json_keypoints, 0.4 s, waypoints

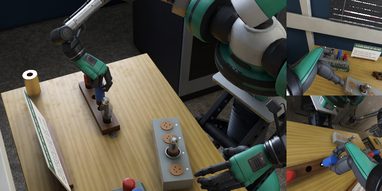R 481 -278 137, 0 0 -100, -56 83 0, 27, tips 15 25 124, 24 68 125, 6 66 125, -10 41 58, -21 41 52. L 467 255 259, 20 -71 -68, -98 -18 -10, 96, tips 15 12 123, 21 -106 124, 4 -106 125, -13 -107 122, -28 -104 102. Base. Camera 974 650 1080, -43 -58 -69, -81 59 0
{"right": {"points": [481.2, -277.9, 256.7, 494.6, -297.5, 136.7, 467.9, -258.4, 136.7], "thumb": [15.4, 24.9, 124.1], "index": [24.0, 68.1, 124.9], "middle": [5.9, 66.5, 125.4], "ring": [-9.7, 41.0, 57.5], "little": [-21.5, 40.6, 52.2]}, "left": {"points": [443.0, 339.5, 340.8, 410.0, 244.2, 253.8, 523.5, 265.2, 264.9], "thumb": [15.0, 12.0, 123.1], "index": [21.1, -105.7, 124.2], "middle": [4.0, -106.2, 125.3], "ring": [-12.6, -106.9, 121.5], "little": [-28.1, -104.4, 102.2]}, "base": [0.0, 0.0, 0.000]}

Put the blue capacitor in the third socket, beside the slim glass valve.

{"right": {"points": [448.6, -247.5, 305.9, 454.0, -263.3, 186.0, 443.7, -232.3, 185.9], "thumb": [16.3, 41.9, 120.1], "index": [23.0, 60.1, 123.4], "middle": [5.9, 57.5, 122.4], "ring": [-10.6, 42.3, 55.9], "little": [-21.5, 41.6, 51.2]}, "left": {"points": [442.5, 339.7, 340.9, 409.5, 244.4, 253.8, 523.0, 265.4, 265.0]}, "base": [0.0, -0.1, 0.000]}
